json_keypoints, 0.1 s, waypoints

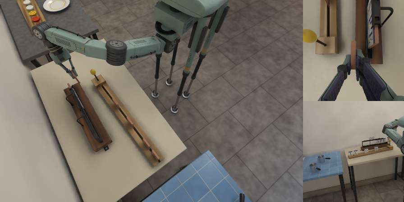R 738 -253 130, 9 44 -89, 97 -22 -1, 8. Base. Camera 839 435 864, -33 -30 -90, -67 74 0
{"arm": {"points": [727.5, -305.7, 237.4, 724.8, -250.0, 130.2, 752.2, -256.4, 129.9]}, "base": [0.0, 0.0, 0.000]}

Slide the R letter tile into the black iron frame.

{"arm": {"points": [754.0, -344.7, 235.0, 756.7, -290.5, 127.4, 776.4, -295.3, 127.4]}, "base": [-0.1, 0.6, 0.000]}
